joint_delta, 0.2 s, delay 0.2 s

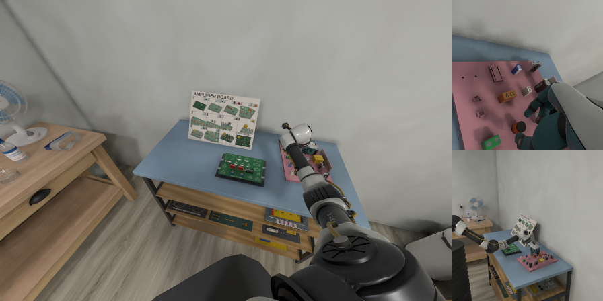R joints 28 43 63 4 -80 68, 440 -674 51, 0 0 -100, 9 -100 0, 16, tips 15 25 124, 15 68 125, 7 43 74, -10 40 66, -22 39 60. Torso joints 349. Base. Head -26 41. Camera 84 -43 636, 65 -32 -68, -44 -90 1

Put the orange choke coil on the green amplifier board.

R498489478490524505501t500500500i500500500m500500500r500500500l500500500 B500500500 E501500
